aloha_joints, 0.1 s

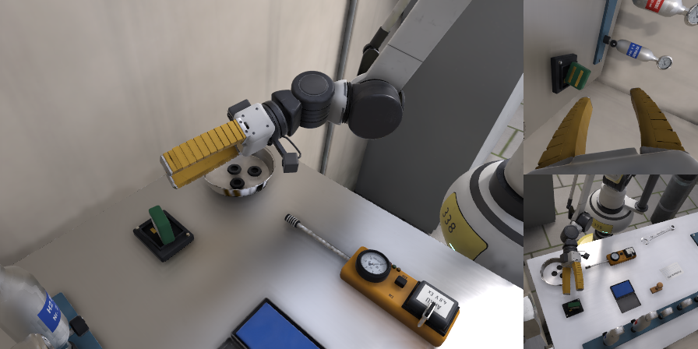R joints 9 37 158 72 39 -19, 706 54 132, 86 47 -19, -12 55 82, 74. Torso joints 109. Camera 591 448 492, -4 -73 -68, -100 4 2
[0.150, 0.654, 2.756, 1.255, 0.678, -0.324, 0.67, 0.109]

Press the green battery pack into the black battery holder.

[0.163, 0.634, 2.703, 1.149, 0.763, -0.373, 0.66, 0.109]
